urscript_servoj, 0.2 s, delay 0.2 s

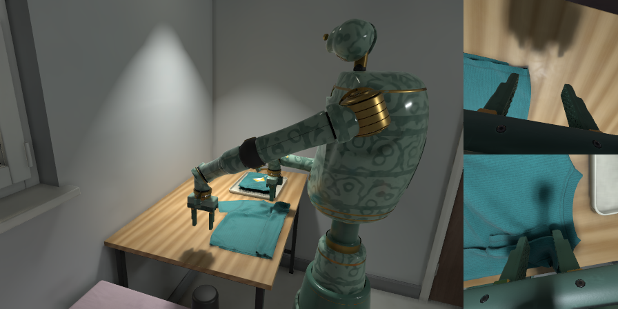R joints -6 7 5 102 148 117 -38, 309 -303 66, 0 0 -100, -9 -100 0, 33. L joints 67 2 -106 36 107 -71 -38, 531 93 100, 1 0 -100, 100 -9 1, 60. Torso joints 487. Base. Camera 165 1044 704, 25 -92 -30, -96 -26 2
servoj([-0.0963, 0.1152, 0.0922, 1.7824, 2.5768, 2.0486, -0.6668]) # right
rq_move(178) # right
servoj([1.1770, 0.0332, -1.8535, 0.6260, 1.8726, -1.2317, -0.6585]) # left
rq_move(115) # left
set_torso([0.487])
set_base([0.000, 0.000, 0.0000])

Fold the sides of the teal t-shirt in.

servoj([-0.0801, 0.0993, 0.1177, 1.7187, 2.5981, 1.9808, -0.6661]) # right
servoj([1.1768, 0.0328, -1.8533, 0.6250, 1.8728, -1.2318, -0.6591]) # left
